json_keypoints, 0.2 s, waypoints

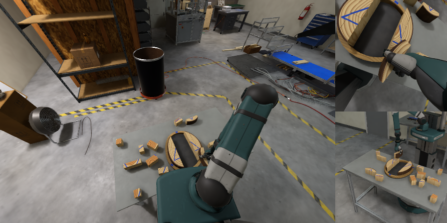R 228 -157 118, -60 5 -80, 80 -6 -60, 0, tips 70 80 80, 23 52 77, 5 52 79. Base. Camera 17 163 976, 65 -8 -76, -12 -99 0
{"arm": {"points": [300.0, -163.4, 214.1, 220.0, -156.8, 124.4, 235.9, -158.1, 112.3], "thumb": [70.0, 80.1, 79.8], "index": [22.6, 52.4, 76.7], "middle": [4.9, 52.3, 79.3]}, "base": [0.0, 0.0, 0.000]}

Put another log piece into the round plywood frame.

{"arm": {"points": [309.3, -131.7, 215.0, 233.8, -158.9, 125.3, 248.8, -153.5, 113.2], "thumb": [59.5, 85.1, 78.0], "index": [22.4, 52.9, 76.9], "middle": [4.9, 53.0, 79.7]}, "base": [-0.3, 0.0, 0.000]}
